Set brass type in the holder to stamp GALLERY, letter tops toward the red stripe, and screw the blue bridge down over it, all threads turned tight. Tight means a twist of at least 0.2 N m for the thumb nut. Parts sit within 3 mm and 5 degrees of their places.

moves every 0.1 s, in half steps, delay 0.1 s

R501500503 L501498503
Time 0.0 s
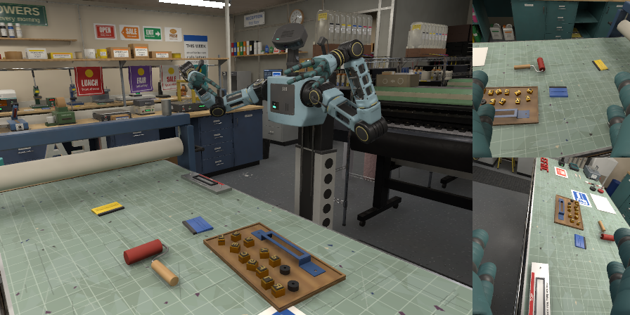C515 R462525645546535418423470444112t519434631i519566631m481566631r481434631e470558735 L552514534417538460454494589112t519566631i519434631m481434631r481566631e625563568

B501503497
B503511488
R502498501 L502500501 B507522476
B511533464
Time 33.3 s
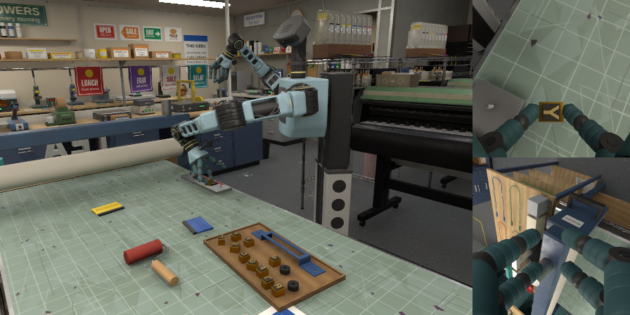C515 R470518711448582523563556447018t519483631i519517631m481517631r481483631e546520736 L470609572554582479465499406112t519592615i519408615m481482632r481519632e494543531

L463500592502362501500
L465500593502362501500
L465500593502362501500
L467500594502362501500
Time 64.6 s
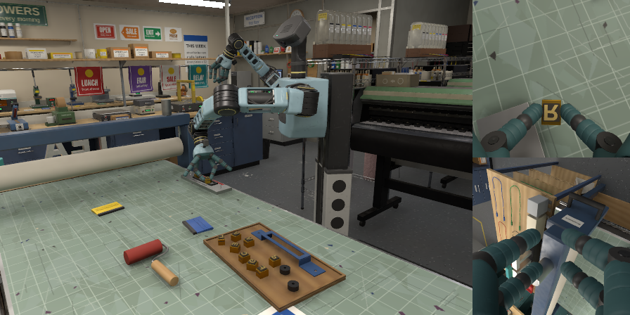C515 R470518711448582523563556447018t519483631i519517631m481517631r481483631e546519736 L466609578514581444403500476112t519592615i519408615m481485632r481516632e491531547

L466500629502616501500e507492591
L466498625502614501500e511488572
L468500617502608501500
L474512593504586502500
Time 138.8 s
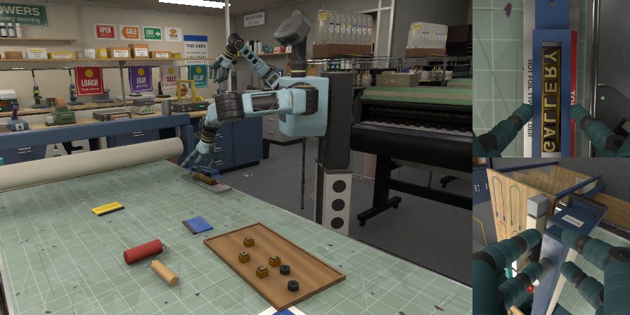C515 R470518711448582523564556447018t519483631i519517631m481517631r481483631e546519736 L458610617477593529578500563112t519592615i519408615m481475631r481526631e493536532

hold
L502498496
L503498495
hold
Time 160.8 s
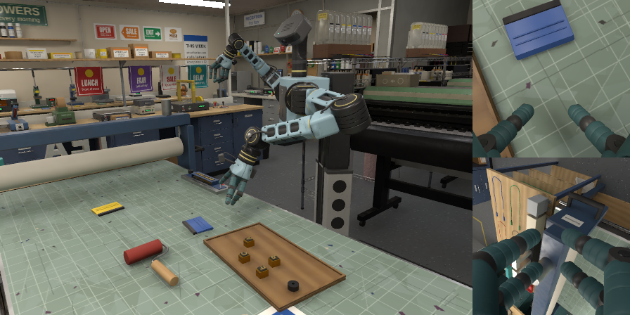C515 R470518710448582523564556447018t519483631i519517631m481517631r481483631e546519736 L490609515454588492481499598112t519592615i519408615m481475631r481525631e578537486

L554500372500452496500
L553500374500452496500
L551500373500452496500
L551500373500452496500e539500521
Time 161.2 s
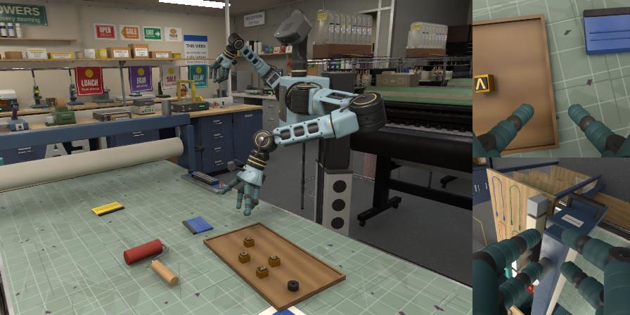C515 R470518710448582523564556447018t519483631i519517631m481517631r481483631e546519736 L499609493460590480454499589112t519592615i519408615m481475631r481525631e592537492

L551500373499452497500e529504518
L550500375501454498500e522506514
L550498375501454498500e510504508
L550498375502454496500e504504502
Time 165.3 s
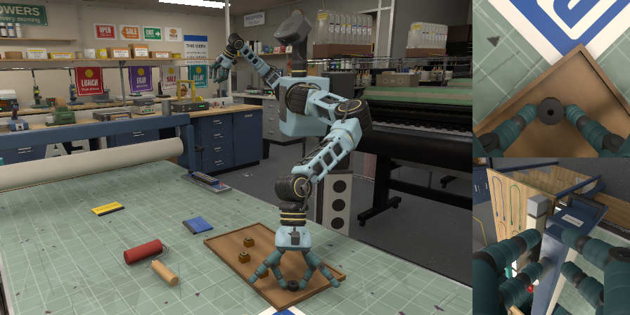C515 R470518710448582523564556447018t519483631i519517631m481517631r481483631e546519736 L529624418496593462401500511112t519592615i519408615m481479631r481521631e581541487

Lm500504500r500497500
Lm500505499r500495499
Lm500507499r500493499
Lm500508498r500492498
Lm500509498r500491498
Lm500510497r500491497
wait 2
L500488500
L501472503
L500450509500504500500
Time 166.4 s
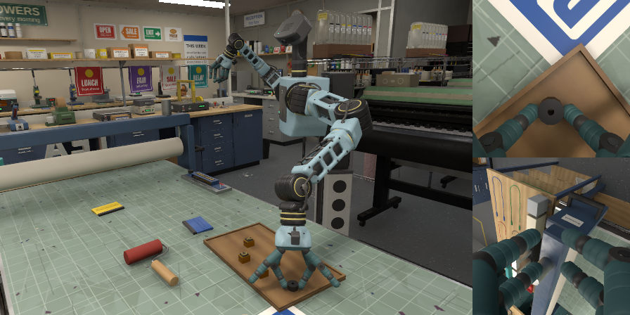C515 R470518710448582523564556447018t519483631i519517631m481517631r481483631e546519736 L529624418496593462401500511112t519592615i519408615m481481632r481519632e581541487

L496434523500510500500e538496514
L488438551500524500500e550496521
L481454581500538500500e560498528
L473476608500550500500
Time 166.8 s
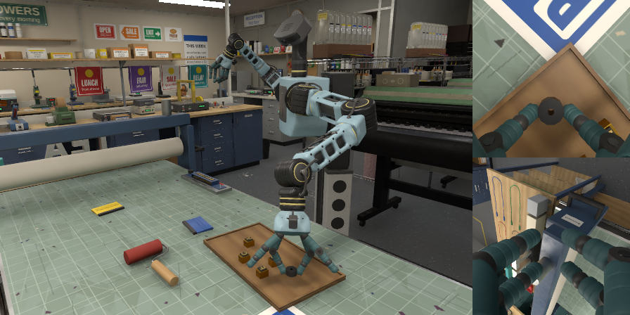C515 R470518710448582524564556447018t519483631i519517631m481517631r481483631e546519736 L528614421494593463401500516112t519592615i519408615m481481632r481519632e586540489

L468490626500558500500
L465498634500562500500
L464500636503564499500
L464500636503564499500e531494522
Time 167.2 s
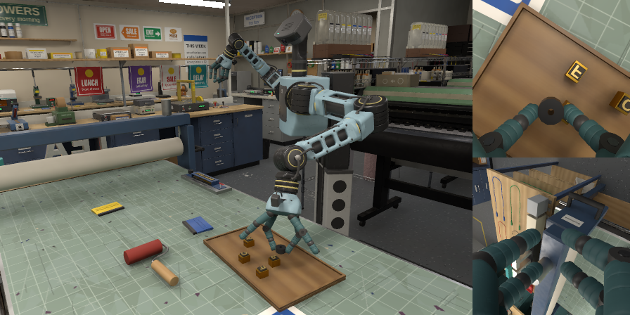C515 R470518710448582524563556447018t519483631i519517631m481517631r481483631e546519736 L522611440483592465411501546112t519592615i519408615m481481632r481519632e596538494

L464500636503564499500e526496519
L464502636502564501500
L463502635502564501500
L463502635503564499500
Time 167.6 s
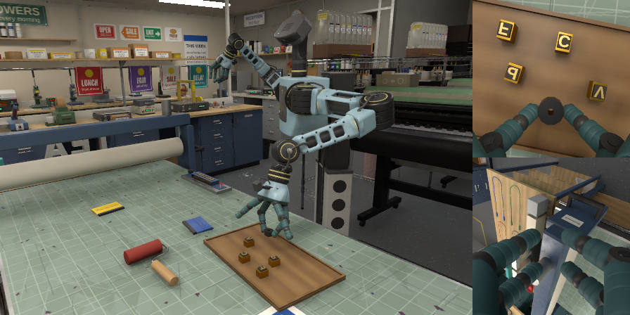C515 R470518710448582524564556447018t519483631i519517631m481517631r481483631e546519736 L516611463472592474435501576112t519592615i519408615m481481632r481519632e601537498

L462502636503566499500e492492493
L462502636503566499500e486496488
L463502635504564500500e477500483
L463500635503564499500e464496474
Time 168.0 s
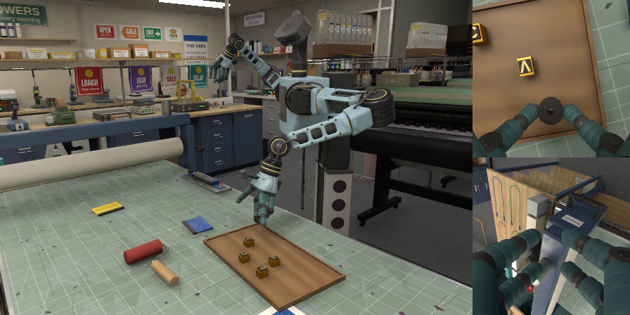C515 R470518710448582523563556447018t519483631i519517631m481517631r481483631e546519736 L509611487465593486468502595112t519592615i519408615m481481632r481519632e600535497

L463500635503564499500e452496467
L462500636502566501500e440504465
L463502635503564499500
L463500635503564499500
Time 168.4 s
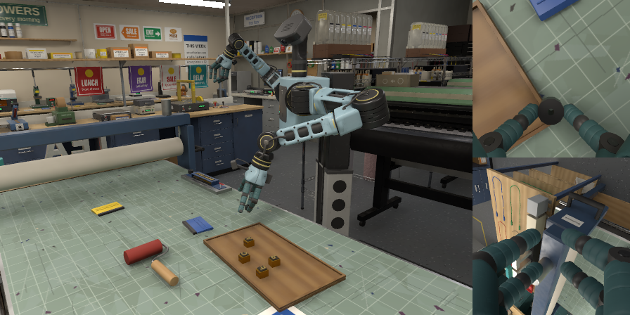C515 R470518710448582523563556447018t519483631i519517631m481517631r481483631e546519736 L502611510463593500505501600112t519592615i519408615m481481632r481519632e593535492

L461502634503564499500
L463500635502564501500
L463500635502564501500
L463500635502564501500
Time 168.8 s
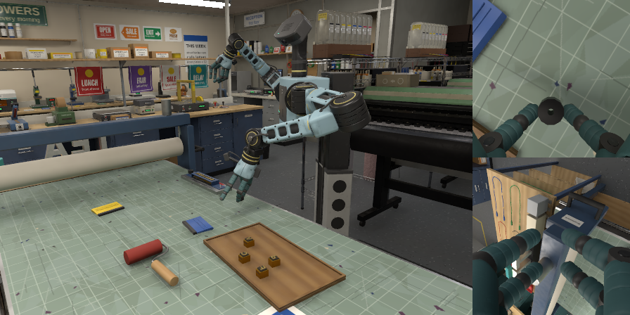C515 R470518710448582523563556447018t519483631i519517631m481517631r481483631e546519736 L495612533466593514541501591112t519592615i519408615m481481632r481519632e575536485

L463500635503564499500
L463500635503564499500
L463498635503564499500e334500537
L463498635502564501500e340496551
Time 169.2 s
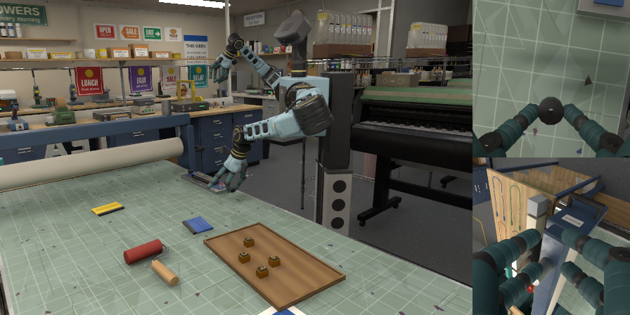C515 R470518710448582524563556447018t519483631i519517631m481517631r481483631e546519736 L489612556474593526572500570112t519592615i519408615m481481632r481519632e548537484

L461498634502564501500e343490569
L463500630502562501500e360498581
L465502622502558501500e378498586
L473514599502546501500e408510577
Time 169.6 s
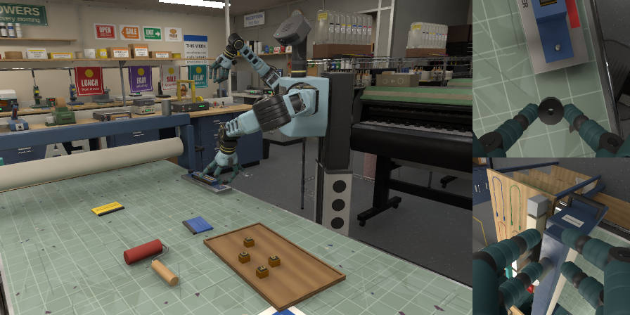C515 R470518710448582524563556447018t519483631i519517631m481517631r481483631e546519736 L482612579486593534592500538112t519592615i519408615m481481632r481519632e521536494

L482524570502534501500e437516561
L491522538e466516536
L497512514502508501500e486508517
L499504502
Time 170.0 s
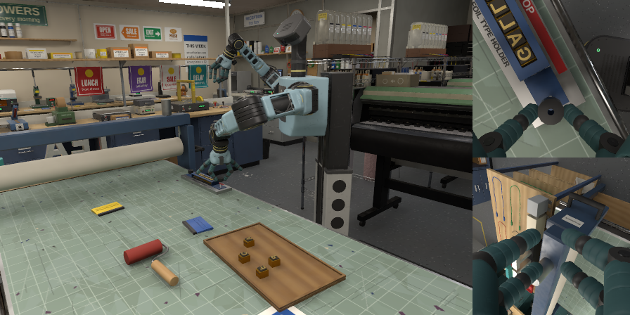C515 R470518711448582523564556447018t519483631i519517631m481517631r481483631e546519736 L479615593495593536599500516112t519592615i519408615m481481632r481519632e508538506

hold
hold
hold
hold
L502500496
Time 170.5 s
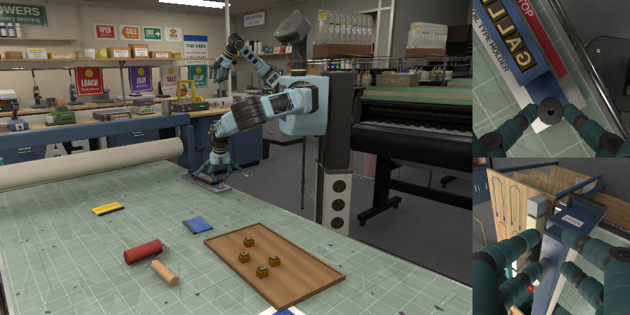C515 R470518711448582523564556447018t519483631i519517631m481517631r481483631e547519736 L478616593494593537599500515112t519592615i519408615m481481632r481519632e508538506

hold
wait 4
L503500499
L504502500
L504506500
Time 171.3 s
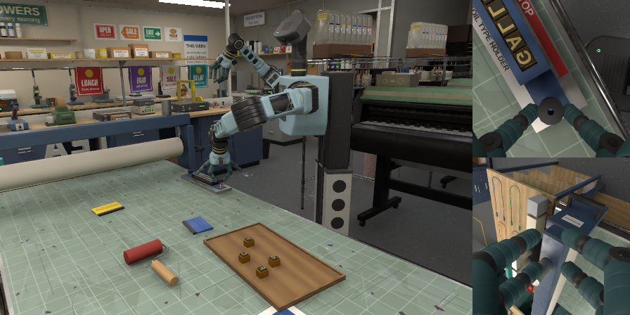C515 R470518711448582523564556447018t519483631i519517631m481517631r481483631e547519736 L478616593494593537599500515112t519592615i519408615m481481632r481519632e508538506

L504508500
L502508501
hold
L501502498
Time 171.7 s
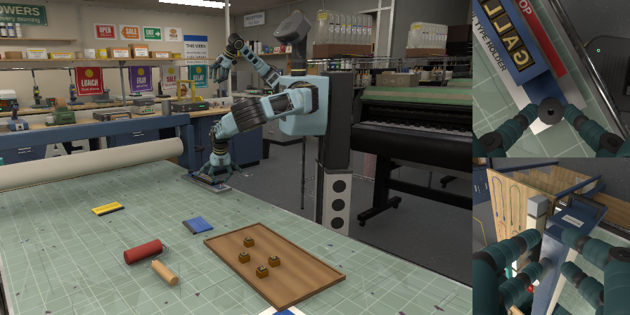C515 R470518711448582523564556447018t519483631i519517631m481517631r481483631e547519736 L479617593494593537599500515112t519592615i519408615m481481632r481519632e508539506

hold
hold
hold
L501500498
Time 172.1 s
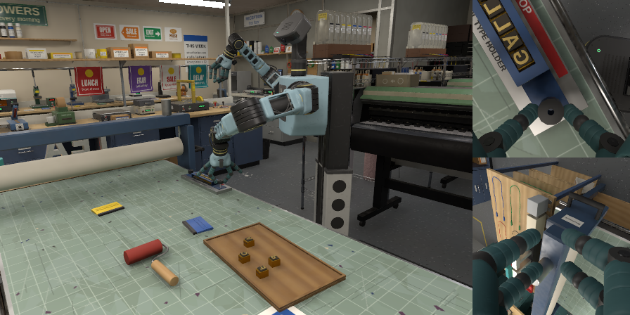C515 R470518711448582523564556447018t519483631i519517631m481517631r481483631e547519736 L479617593494593537599500515112t519592615i519408615m481481632r481519632e508539506

L501506498
L501514498
L503516499
L503514499
L503508499
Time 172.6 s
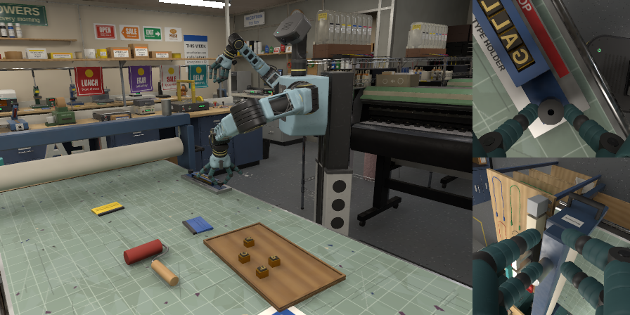C515 R470518711448582523564556447018t519483631i519517631m481517631r481483631e547519736 L478619593494593537599500515112t519592615i519408615m481481632r481519632e508540507

hold
hold
Lt500495504i500504503m500493500r500507500
Lt500485511i500510508m500492500r500508500
Lt500479514i500511509
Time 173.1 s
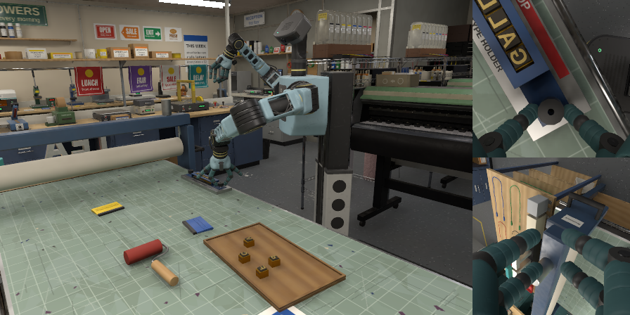C515 R470518711448582523564556447018t519483631i519517631m481517631r481483631e547519736 L478620593494593537599500515112t519591616i519408616m481480632r481519631e508541507

Lt500483510i500512509m500494500r500506500
Lt500477510i500512508m500499500r500501500
Lt500476508i500512507
Lt500477507i500513507
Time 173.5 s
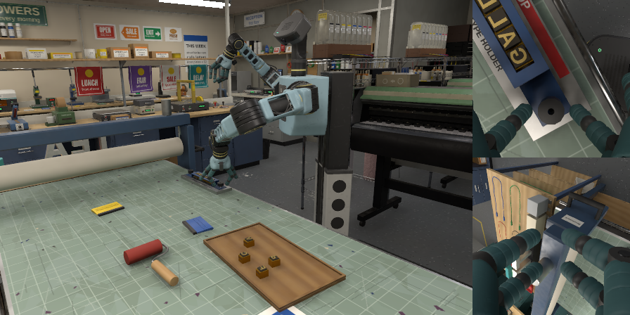C515 R470518711448582523564556447018t519483631i519517631m481517631r481483631e547519736 L478620593494593537599500515112t519569630i519421626m481473632r481527632e508541507

Lt500482503i500513506
Lt500488500i500513505m500501499
Lt500491499
Lt500492499i500509503
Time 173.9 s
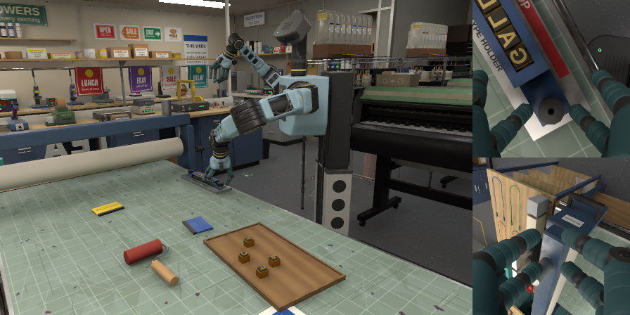C515 R470518711448582523564556447018t519483631i519517631m481517631r481483631e547519736 L478620593494593537599500515093t519544636i519435633m481474632r481526632e508541507

Lt500491498i500508502
Lt500491498i500507502
R503500495 L501496498t500512496i500497496m500502500r500497499
R501506485501496498500 L501482498497494501500t500506497i500501496
